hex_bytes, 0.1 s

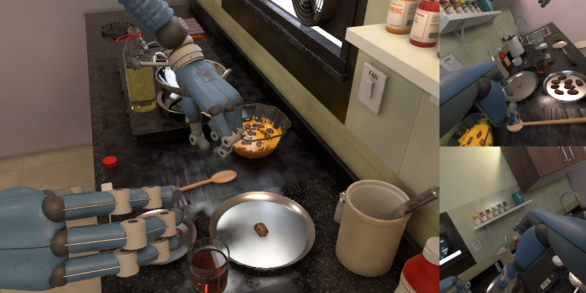R -143 383 429, 63 35 70, 78 -36 -52, 154, tips 26 -17 196, 37 167 199, 7 168 200, -22 168 194. L -23 582 825, 8 98 -19, -69 19 70, 11, tips 29 -49 176, 32 -101 178, 11 -70 120, -19 -65 107. Camera 702, -1 57 82, 100 1 0

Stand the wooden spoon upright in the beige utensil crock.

8008008008008008000008008008008008008008008008008008008008178578777B47BE8ABEDE800800800800800800800800800800800800
